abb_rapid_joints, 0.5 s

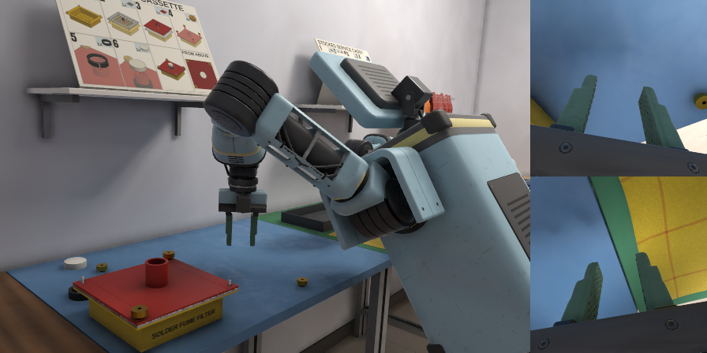R joints 132 51 -87 130 -80 94 -96, 397 -199 91, 0 -1 -100, -9 -100 1, 35. L joints 3 132 31 126 116 -66 11, 418 282 102, 0 1 -100, -67 -75 -1, 44. Torso joints 304. Base. Camera -293 997 410, 66 -74 -15, -74 -67 4
T_ROB_R: MoveAbsJ [132.2,51.1,-87.4,129.6,-79.8,94.3,-96.1], vmax, fine, tool0;
T_ROB_R: g_MoveTo 35.5;
T_ROB_L: MoveAbsJ [3.0,132.1,31.5,125.7,116.3,-65.7,10.6], vmax, fine, tool0;
T_ROB_L: g_MoveTo 44.3;
Set_torso [303.7];
Set_base [0.0,0.0,0.0];

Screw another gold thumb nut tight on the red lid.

T_ROB_R: MoveAbsJ [132.3,51.1,-87.3,129.6,-79.7,94.3,-96.1], vmax, fine, tool0;
T_ROB_L: MoveAbsJ [-1.9,136.5,39.8,132.0,115.1,-63.0,40.0], vmax, fine, tool0;
Set_base [-0.1,0.0,0.0];
